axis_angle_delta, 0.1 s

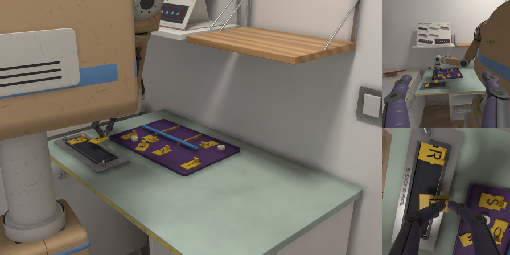R 449 -323 59, 18 7 -98, 37 -93 0, 1, tips 0 -8 146, 0 9 146. L 250 232 444, 12 -99 -7, -99 -12 2, 126, tips 0 75 146, 0 -74 147. Base. Camera -865 125 614, 80 -48 -37, -52 -85 -1

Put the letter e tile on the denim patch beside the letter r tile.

right position: 3.5 2.8 -0.4; rotation: 0.01 -0.07 -1.00 9.0; gripper: 0.0; thumb: 0.0 0.9 -0.4; index: 0.0 -1.3 -0.6
left position: 0.0 0.0 0.0; rotation: 0.53 -0.82 -0.20 0.1
base: 0.0 0.0 0.0
